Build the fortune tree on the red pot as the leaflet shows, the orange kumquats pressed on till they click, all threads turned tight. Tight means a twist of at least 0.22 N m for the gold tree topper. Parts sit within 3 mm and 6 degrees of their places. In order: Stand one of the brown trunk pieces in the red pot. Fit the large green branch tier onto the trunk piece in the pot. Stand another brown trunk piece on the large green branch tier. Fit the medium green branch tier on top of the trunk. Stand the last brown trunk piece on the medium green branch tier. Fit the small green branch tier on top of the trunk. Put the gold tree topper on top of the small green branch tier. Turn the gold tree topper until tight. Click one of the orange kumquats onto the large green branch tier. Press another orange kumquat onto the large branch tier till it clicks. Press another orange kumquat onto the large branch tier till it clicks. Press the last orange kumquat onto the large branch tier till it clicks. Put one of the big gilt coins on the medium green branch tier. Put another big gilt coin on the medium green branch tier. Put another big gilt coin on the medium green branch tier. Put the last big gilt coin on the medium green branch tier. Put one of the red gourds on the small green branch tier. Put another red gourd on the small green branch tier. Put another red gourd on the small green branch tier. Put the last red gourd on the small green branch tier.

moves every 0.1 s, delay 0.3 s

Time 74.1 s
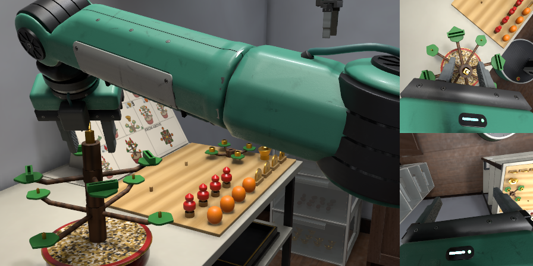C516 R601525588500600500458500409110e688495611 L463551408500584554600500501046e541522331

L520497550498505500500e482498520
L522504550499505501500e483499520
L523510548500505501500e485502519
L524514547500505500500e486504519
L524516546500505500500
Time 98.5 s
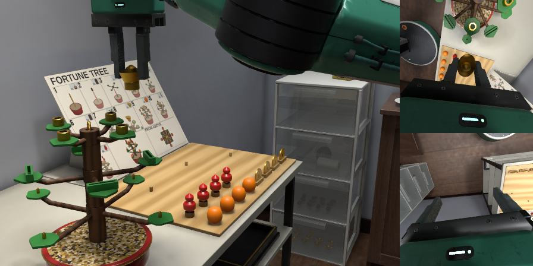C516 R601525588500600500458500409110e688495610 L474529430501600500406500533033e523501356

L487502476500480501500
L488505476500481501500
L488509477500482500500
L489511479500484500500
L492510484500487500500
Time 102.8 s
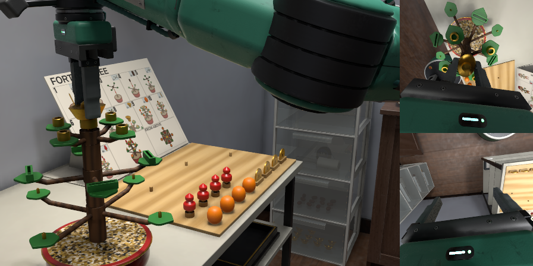C516 R601525588500600500458500409110e688495611 L463538403500600500454500589033e530508344

L501500499500554500500
L501500498500554500500
L501500498500555500500
L501500499500555500500
L501500499500554500500
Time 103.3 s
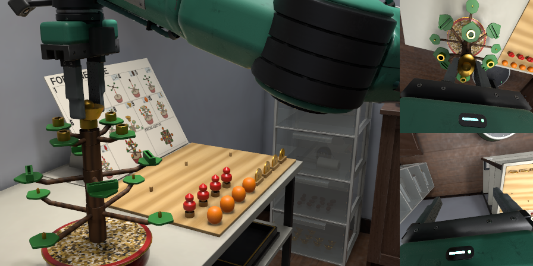C516 R601525588500600500458500409110e688496611 L463538403500600500550500587033e530508344

L501500499500554500500
L501500499500554500500e500497501
L501500498500554500500
L501500498500555500500
L501500498500555500500
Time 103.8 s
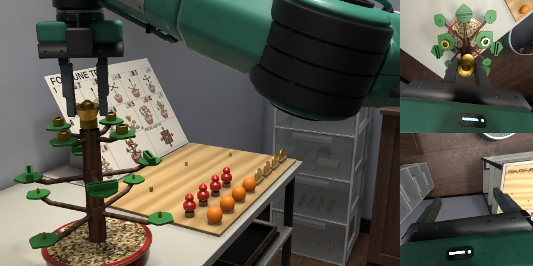C516 R601525588500600500458500409110e688495610 L463538403500600500600500505033e530509344

L501500499500554500500
L501500499500554500500
L501499499500555500500
L501499499500555500500e499499501
L501499499500554500500
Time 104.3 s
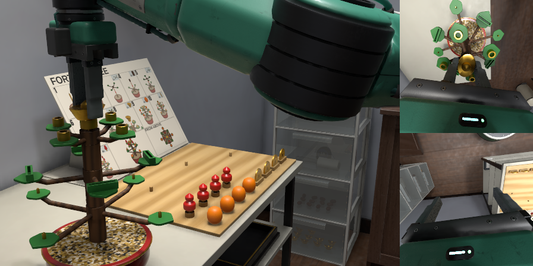C516 R601525588500600500458500409110e688496610 L463538403500600501558500419033e530509344

L501499499500554500500
L501499499500551500500
L501499499500532500500
L501499499500512500500
hold
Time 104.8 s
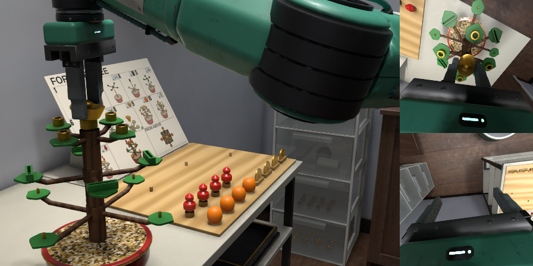C516 R601525588500600500458500409110e688495611 L463538403500600501464501407033e530510344

hold
L501499499500500500527
hold
hold
hold
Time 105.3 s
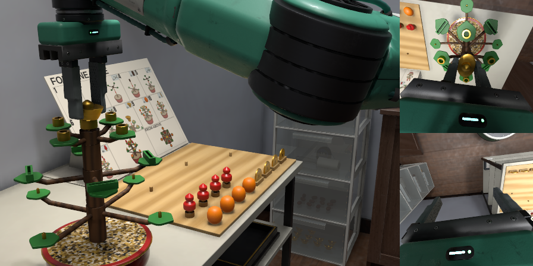C516 R601525588500600500458500409110e688495611 L463538403500600501446501416033e529510344

L501499500500496500500
L501499500500477500500
L501499499500456500500e500496501
L501499499500446500500
L502499500500444500500
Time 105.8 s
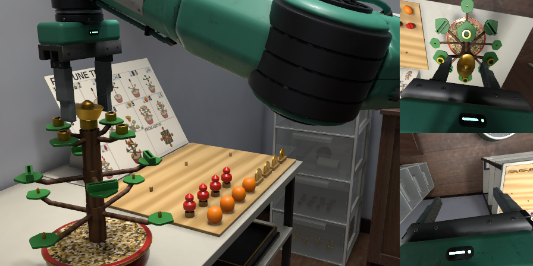C516 R601525588500600500458500409110e688495611 L463538403501600501452501413060e529510344

L502500500500443500500
L501500500500443500500
L501499499500444500500e500497501
L501499500500444500500
L501498499500443500500
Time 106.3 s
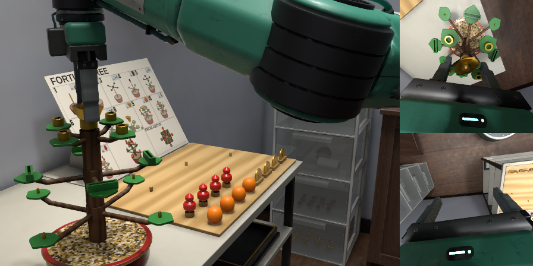C516 R601525588500600500458500409110e688495610 L463538403500600501537500407060e530510344

L501499500500443500500
L501499500500444500500
L501499500500444500500e500496501
L501499499500443500500
L501499499500443500500
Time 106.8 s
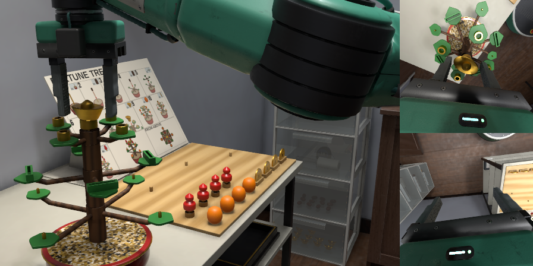C516 R601525588500600500458500409110e688496610 L463538403501600501600499495060e530509344

L501500500500444500500
L501499500500444500500
L501499500500444500500
L502499499500443500500e499498501
L502499499499443500500
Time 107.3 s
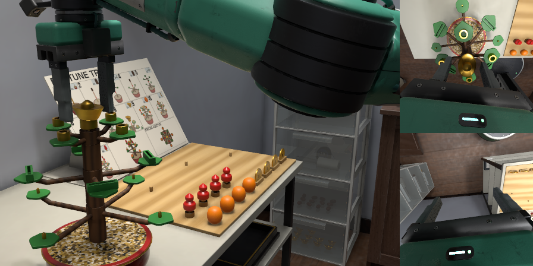C516 R601525588500600500458500409110e688496610 L463538403501600501563499577060e530509344

L501499500499444500500
L501499500500444500500e499497502
L501499500500443501500
L501499499500443501500
L501499500500444500500
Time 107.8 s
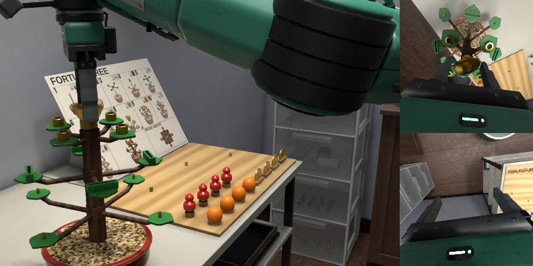C516 R601525588500600500458500409110e688495611 L463538403501600500456500590060e530508344

L501499500500444500500
L501499500500446500500e500497501
L501499499500460500500
L501499499501476500500
L501500500500489500500
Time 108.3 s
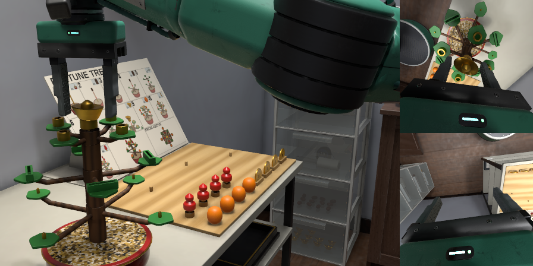C516 R601525588500600500458500409110e688495610 L463538403500600500400500508060e530508344

L501499500500496500500
hold
L501499499500500500460
L501499499500500500460
L501499499500500500460
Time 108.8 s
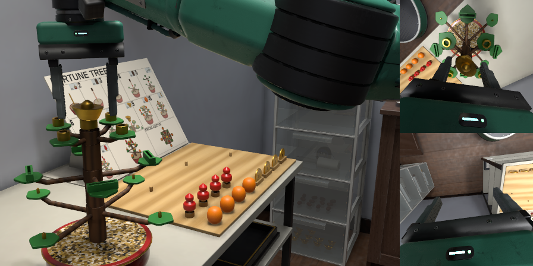C516 R601525588500600500458500409110e688495610 L463538403500600500403500476060e530507343

L501499500500501500490
L501499500500504500490
L501499500500522501490
L501499500500542500490
L501499500500552500500
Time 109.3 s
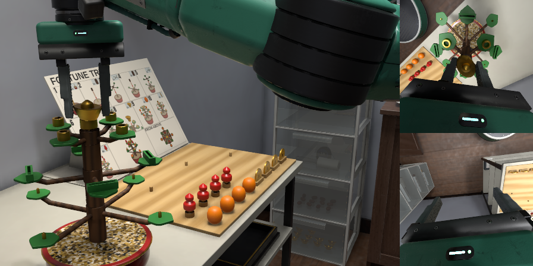C516 R601525588500600500458500409110e688495610 L463538402501600500403501476040e530507343

L502499501500553500500e500498501
L502499500500554500500
L502499500500554500500
L503499500500554500500
L503499500500554500500
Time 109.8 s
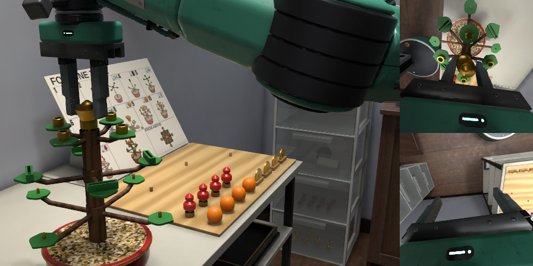C516 R601525588500600500458500409110e688496610 L462538402500600500410500544039e530507343

L503499500500554499500
L503499499500553499500
L503499499500554500500e499498501
L503499499500554500500
L503499498500554500500
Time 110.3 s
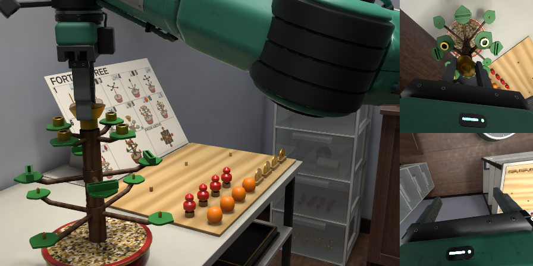C516 R601525588500600500458500409110e688496610 L462538403500600500498500600039e530508344

L502499498500554500500
L502499498499553500500
L502499498499553500500
L502499497500554500500e498499502
L502499497500554500500
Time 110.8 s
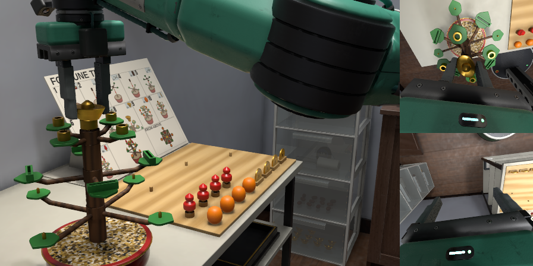C516 R601525588500600500458500409110e688495611 L463538403500600501582500557039e530509343

L501499497500553500500
L501499497499553500500
L501499497499554500500e499498502
L500499497500554500500
L500499497500553500500
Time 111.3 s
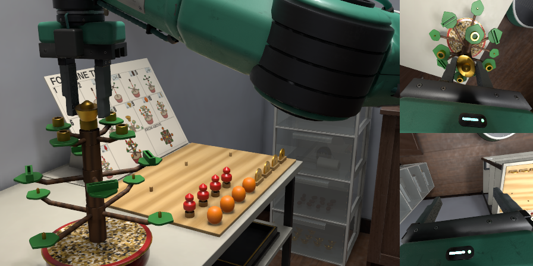C516 R601525588500600500458500409110e688495611 L463538403500600501593500463039e530509344

L500499498500553500500
L500498498500554500500
L500498498500554501500
L500498498500554501500e499499501
L500498499500550500500
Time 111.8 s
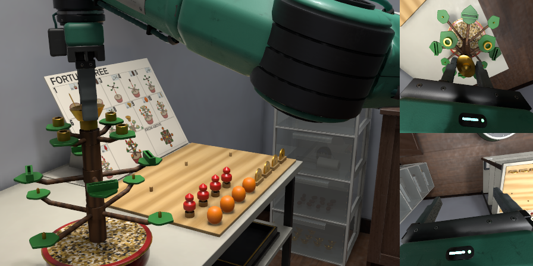C516 R601525588500600500458500409110e688495610 L463538403501600501521500402039e530510344

L500498499500531500500
L500498499500512500500
hold
hold
L500498499500499501521
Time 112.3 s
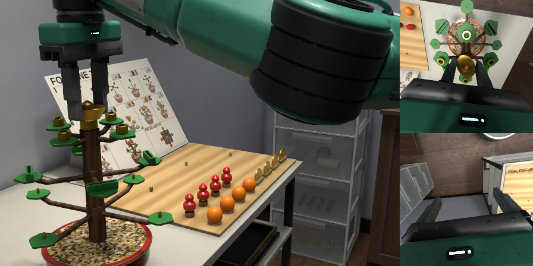C516 R601525588500600500458500409110e688495611 L463538403501600500447501415039e530510344

hold
hold
hold
L501499500500496500500
L501499500500477500500
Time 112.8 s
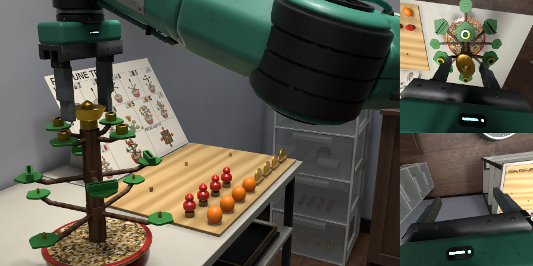C516 R601525588500600500458500409110e688495611 L463538402500600500446500416060e530510344

L501500500500457500500
L501500500500447500500e500497501
L501499500500445500500
L501498499501444500500
L501499499501444500500
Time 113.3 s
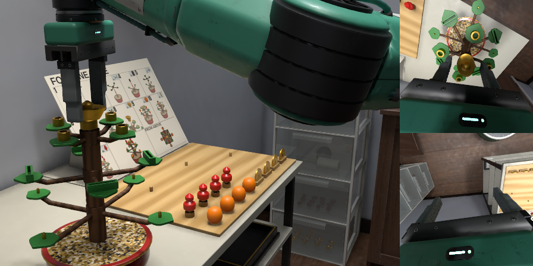C516 R601525588500600500458500409110e688495611 L463538403500600500485500401060e529510344

L501499499500444500500
L501499500500444500500e500496501
L501499500500445500500
L502498500500445500500
L502499500500444500500
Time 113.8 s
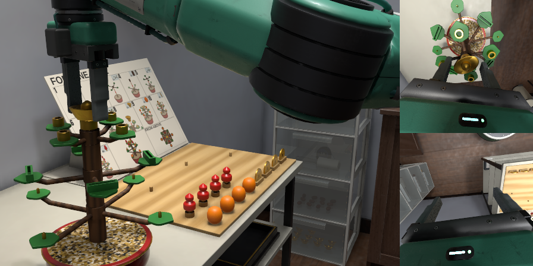C516 R601525588500600500458500409110e688495611 L463538402501600500577500436060e530510344

L501500499500444500500
L501500499500444500500
L501499500500445500500e500497501
L501498500500445500500
L501498500500444500500
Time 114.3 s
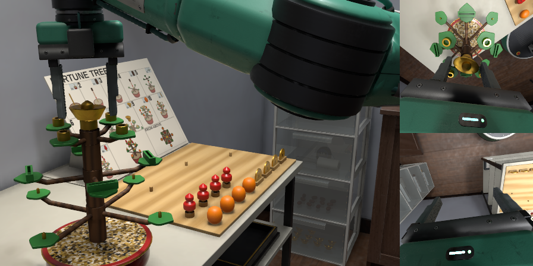C516 R601525588500600500458500409110e688495611 L463538403501600501598499522060e530509344

L501499500500444500500
L501500499500444500500
L501499499499445500500e500497501
L502499499499445500500
L501498500500444501500
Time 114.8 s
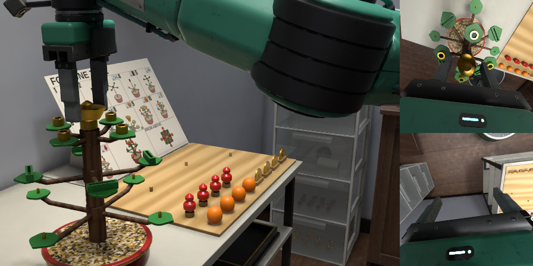C516 R601525588500600500458500409110e688496610 L463538403501600501532499595060e530509344

L501500500500444500500
L501499500500444500500e499496502
L501499500500444500500
L501499500500445500500
L501499499500447500500
